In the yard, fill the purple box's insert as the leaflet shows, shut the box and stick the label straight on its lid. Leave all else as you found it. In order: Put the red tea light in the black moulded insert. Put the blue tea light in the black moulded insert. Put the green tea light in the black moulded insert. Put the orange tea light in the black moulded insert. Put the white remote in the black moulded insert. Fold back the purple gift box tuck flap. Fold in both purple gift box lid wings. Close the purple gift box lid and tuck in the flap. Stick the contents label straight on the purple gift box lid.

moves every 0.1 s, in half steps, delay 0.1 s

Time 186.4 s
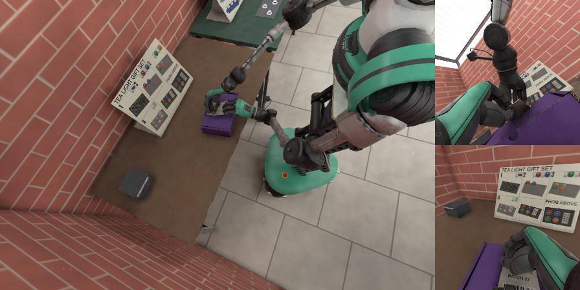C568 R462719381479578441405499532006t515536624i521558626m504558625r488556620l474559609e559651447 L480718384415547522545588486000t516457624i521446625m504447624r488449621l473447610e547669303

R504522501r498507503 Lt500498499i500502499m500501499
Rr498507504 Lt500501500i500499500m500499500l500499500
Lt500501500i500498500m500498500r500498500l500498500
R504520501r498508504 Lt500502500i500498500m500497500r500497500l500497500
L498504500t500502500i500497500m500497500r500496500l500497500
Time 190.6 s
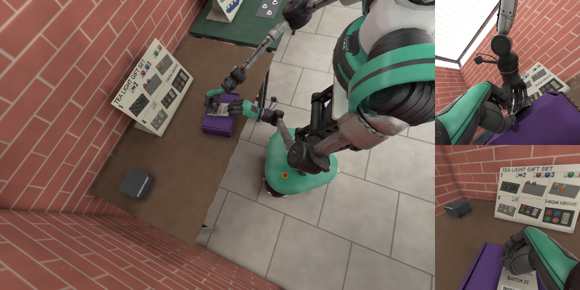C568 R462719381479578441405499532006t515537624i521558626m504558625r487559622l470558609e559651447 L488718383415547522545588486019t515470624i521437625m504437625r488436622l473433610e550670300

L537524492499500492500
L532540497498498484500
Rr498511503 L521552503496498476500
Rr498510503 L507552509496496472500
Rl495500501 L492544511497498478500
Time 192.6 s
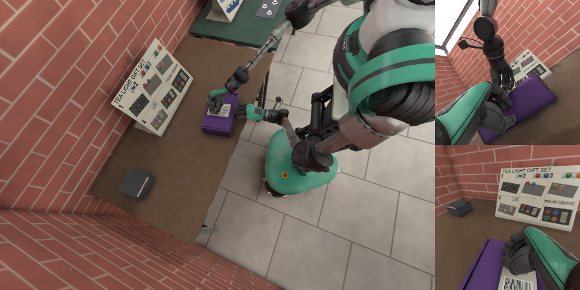C568 R467719380478578441405498532006t515537624i521558626m504558625r487563624l468558609e563653450 L496732383425564519562577485019t515470625i521436625m504438625r488436622l473433610e554673302

R541516492r500495498l496500500 Li500497501m500494502
R539514492r500496499l496500500 Li500498501m499494502
R541512492r500497499
R541512490r501500500 Li500500501
R537512492
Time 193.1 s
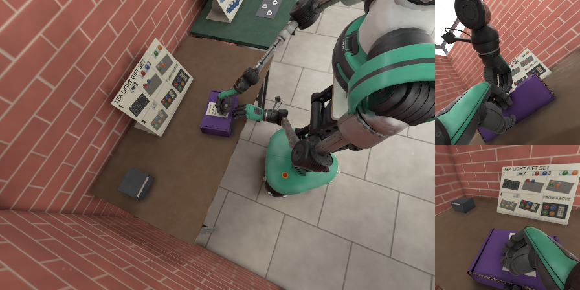C568 R476719378479578441405499532006t515536624i521558626m504558625r487557622l470556609e570657453 L495732383426564519562577485021t515470625i521435626m504435626r488436622l473433610e554673302

R523512494r501502500 Lm500496501
Rr500501500 Li499500500
R502512500l494501500 Li499500499
Rl494502500 Li500501499
Lm500497500
hold
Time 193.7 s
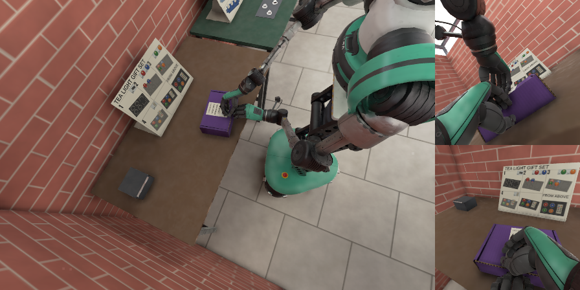C568 R482720376479578441405499532006t515537624i521558626m504558625r488557621l470556609e573659454 L495732383426564519563577485020t515470625i521435626m504435626r488436622l473433610e554673302

Rr500501501
Lm500498501
R502506502t500496500i500503500m500503500r500505501l496505501 L500500498t500503500i500497500m500494501r500496500l500497500
R503488504t500491500i500509500m500509500r500507500l497510501 L513494490t500509500i500491500m500487501r500491500l500491500
R505466509498506500500t500486500i500514500m500514500r500514500l499516501 L525484478t500510500i500490500m500485500r500490500l500490500
R513450530496516503500t500486500i500514500m500514500r500515500l500517500 L523462466m500492500
R528450550493526505500r500511500l502511500 L510440456500502500500m500501500e485474427
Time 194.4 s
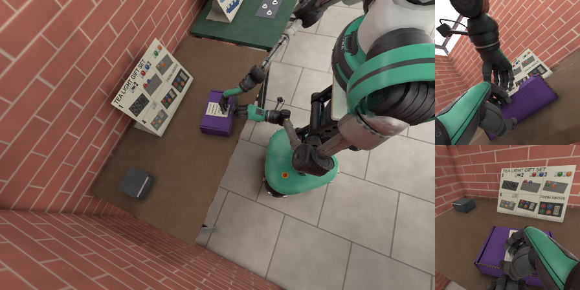C568 R483715378477578441406500535027t515526624i521568626m504568625r488568622l468569610e574658456 L498729380426565518563576485039t515479625i521427626m504422626r488427622l473424610e555672298

R534460564491532507500r500504500l502505500e559502540 L494428448m500504500
R536470567491536507500i500501500m500501500l504501500e562502535 L483426442500504500500
R535476570491536505500 L474436433500510502500
R535478570491536505500 L466444424500516502500
R535478570491536507500 L461454419500520500500
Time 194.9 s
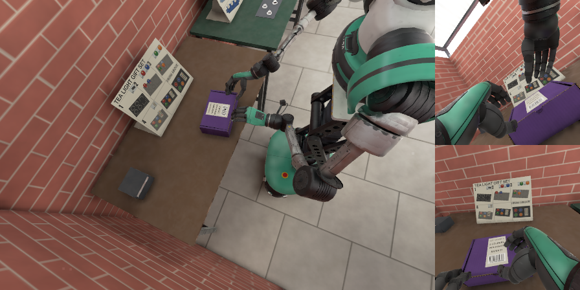C568 R490706393458572445419498559040t515519624i521575625m504575625r488575622l472577610e589658465 L496712367427565521562576482041t515481625i521425626m504425626r488425622l473423610e551662277

R536476567491536507500e550492523 L459460417500522500500
R534478566493536505500 L462466421500520502500
R529480560493532505500 L467470428500518502500
R523486547493524505500 L474476445500514500500
R517492532496518503500 L482486462500510500500
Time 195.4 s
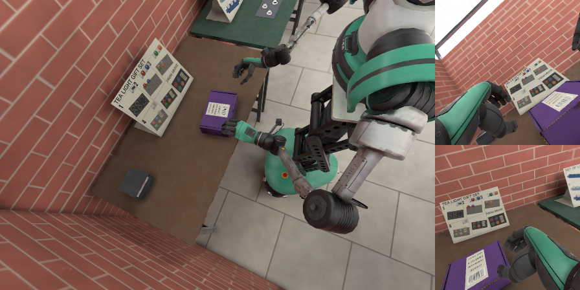C568 R498699411439566456442500581041t515519624i521575625m504575625r488575622l472577610e602657471 L486701347431564534557577471041t515481625i521425626m504425626r488425622l473423610e550642256

R508498515 L491494481
hold
hold
R500502500
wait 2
L502502500
L504500499
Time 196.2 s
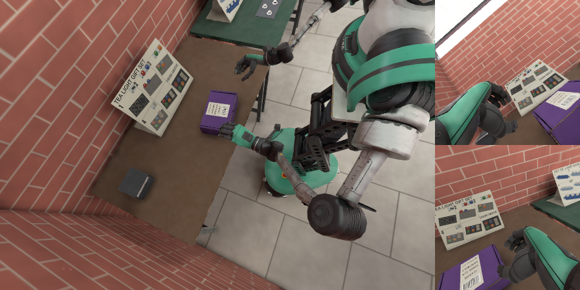C568 R500697416435565460449501586041t515519624i521575625m504575625r488575622l472577610e605656472 L484699342433564537556577468041t515481625i521425626m504425626r488425622l473423610e551637252

hold
L500502500
hold
hold
hold
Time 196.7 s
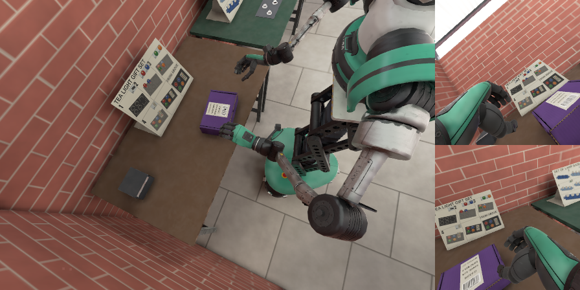C568 R500697416435565460449501586041t515519624i521575625m504575625r488575622l472577610e605656472 L484698342433564537556577468041t515481625i521425626m504425626r488425622l473423610e552637252

hold
hold
hold
hold
hold
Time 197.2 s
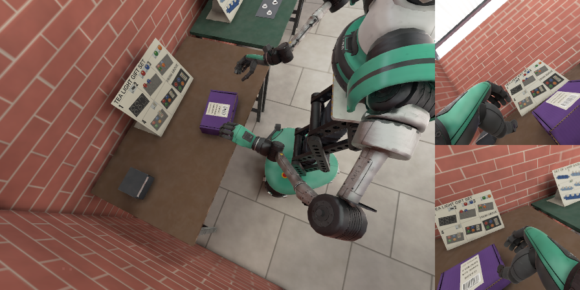C568 R500697416435565460449501586041t515519624i521575625m504575625r488575622l472577610e605656472 L484698342433564537556577468041t515481625i521425626m504425626r488425622l473423610e552637252

done
